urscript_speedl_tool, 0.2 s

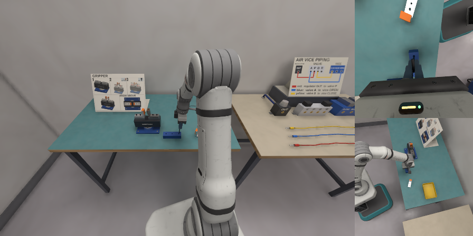R 19 569 568, -8 100 0, 0 0 -100, 4. Base. Head -17 41. Camera 669, 0 66 75, 100 0 0

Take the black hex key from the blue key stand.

speedl(in_tool([-0.005, 0.007, -0.159, 0.00, 0.00, 0.00]), a=5)
rq_move(254)
set_base([0.000, 0.000, 0.00])
set_head([0.00, 0.00])
